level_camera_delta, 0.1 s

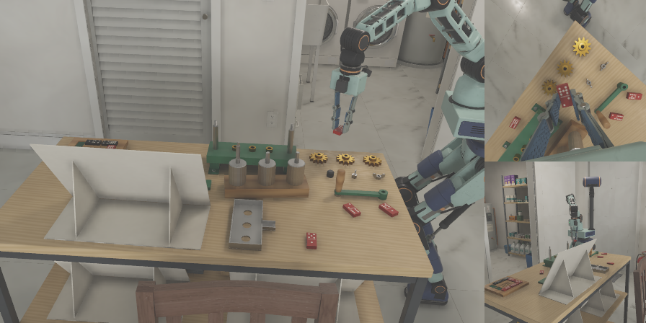R 345 636 1315, -1 100 0, 77 0 -64, 26. Base. Camera 794, 1 51 86, 100 -3 0

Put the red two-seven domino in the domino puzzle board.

R500500499500500500474 B499493492
